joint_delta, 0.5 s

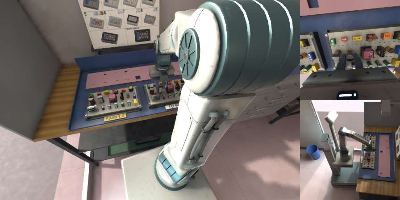R joints 73 -1 62 121 1 59 -7, 409 -63 873, 0 1 -100, -8 -100 -1, 24. Torso joints 314. Base. Head -18 51. Camera -4 127 1320, 60 -19 -78, -31 -95 0

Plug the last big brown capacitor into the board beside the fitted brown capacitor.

R490525504514474475527477 B500500500 E501500
